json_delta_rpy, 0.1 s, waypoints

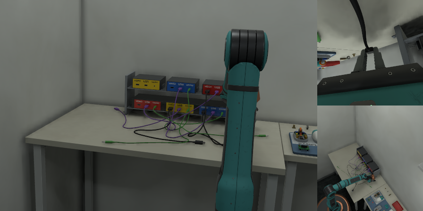R 773 -44 50, 64 -41 -65, 53 85 -1, 19. Camera -1082 0 565, 95 20 -25, 21 -98 4

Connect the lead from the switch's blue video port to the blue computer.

{"arm": {"position": {"x": -27.0, "y": 15.0, "z": 74.1}, "rotation": {"roll": 0.4, "pitch": -0.3, "yaw": 9.5}, "grip": 0.00}}
